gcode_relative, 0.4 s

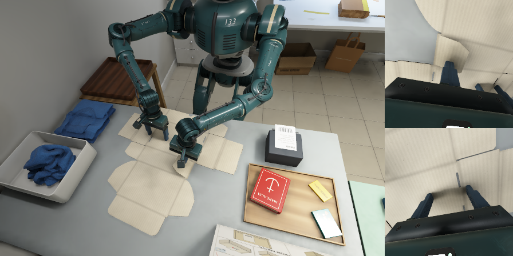R 531 -125 16, 12 0 -99, 0 -100 0, 80. L 608 53 36, 4 -15 -99, 2 -99 15, 0. Base. Camera 914 294 734, -52 -32 -79, -42 91 -9

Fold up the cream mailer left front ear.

T1 G91 G1 X0.0 Y0.0 Z0.0 A0.0 B0.0 C0.0 S80.0
T2 G91 G1 X-29.5 Y59.1 Z28.1 A4.8 B0.9 C0.0 S0.0
